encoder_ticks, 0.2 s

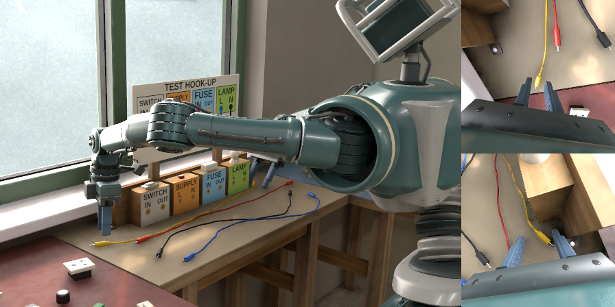R joints 89 38 -121 52 -30 63 -95, 588 -260 16, 4 58 -81, 100 -7 0, 56. L joints 98 41 -119 62 -76 72 -97, 580 356 46, 2 4 -100, -90 43 0, 26. Torso joints 302. Base. Camera -407 1124 554, 60 -75 -25, -77 -63 3
3065,2479,668,2634,1707,2761,968,56,3159,2509,699,2759,1183,2863,949,26,302,0,0,2048

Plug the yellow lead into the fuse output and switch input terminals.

3066,2479,666,2638,1703,2755,970,16,3157,2507,700,2755,1184,2864,948,26,301,0,0,2048
